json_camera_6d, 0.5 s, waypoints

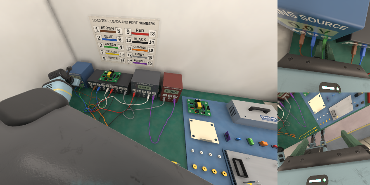R 340 -2 170, 0 68 73, 89 34 -32, 110. L -446 -51 821, 9 21 97, 98 16 -13, 11. Base. Head 28 47. Camera 616, 0 -68 -73
{"right": {"position": [0.340, -0.002, 0.170], "rotation": [0.461, -0.651, 0.604, 0.887, 0.336, -0.316], "gripper": 0.110}, "left": {"position": [-0.446, -0.051, 0.821], "rotation": [0.187, -0.963, 0.195, 0.978, 0.164, -0.129], "gripper": 0.011}, "base": [0.000, 0.000, 0.000], "head": [0.480, 0.821]}

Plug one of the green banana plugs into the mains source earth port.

{"right": {"position": [0.339, -0.003, 0.171], "rotation": [0.462, -0.649, 0.604, 0.887, 0.338, -0.315], "gripper": 0.110}, "left": {"position": [-0.447, -0.051, 0.821], "rotation": [0.187, -0.962, 0.199, 0.978, 0.164, -0.128], "gripper": 0.024}, "base": [0.000, 0.000, 0.000], "head": [0.477, 0.821]}
